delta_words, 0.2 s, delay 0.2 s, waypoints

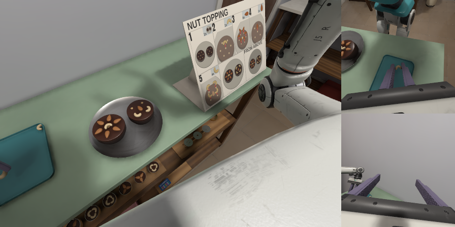R -28 15 331, -89 7 44, 44 -4 90, 128. L -425 379 103, 46 85 -26, -49 0 -87, 24. Camera 443, 0 80 60, 100 0 0

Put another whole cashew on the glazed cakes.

R left 1 tipaway 0 L right 63 up 26 away 40 ccw 24 close 2
